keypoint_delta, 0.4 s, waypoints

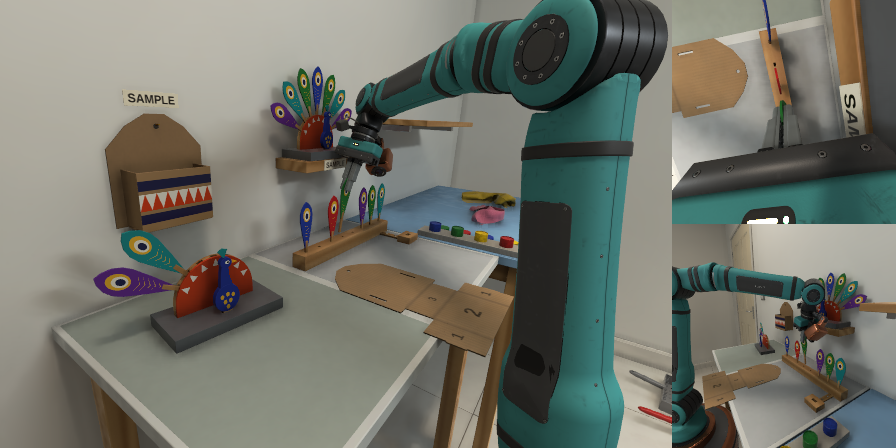R 35 173 907, -29 93 -21, -81 -12 58, 3. Camera 1150, 1 29 96, 100 -4 0

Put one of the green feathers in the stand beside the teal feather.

R508485472498501506505503501
